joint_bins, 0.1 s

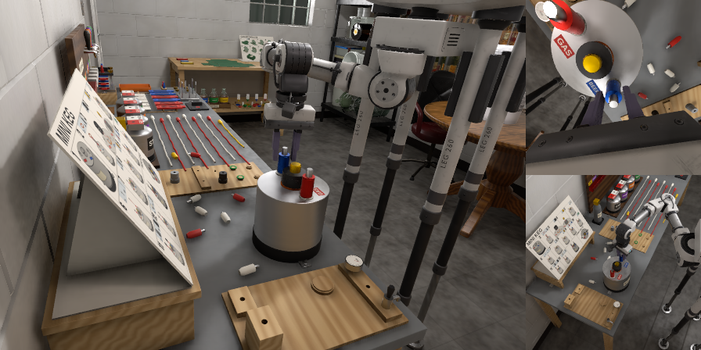R joints 71 94 -78 132 101 -96 3, 587 -28 210, 0 0 -100, 86 -51 0, 34. Torso joints 657. Base. Camera 1104 533 518, -57 -70 -43, -80 60 7

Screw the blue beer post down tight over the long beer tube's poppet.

127 126 129 128 127 126 87 78 128 128 128 128
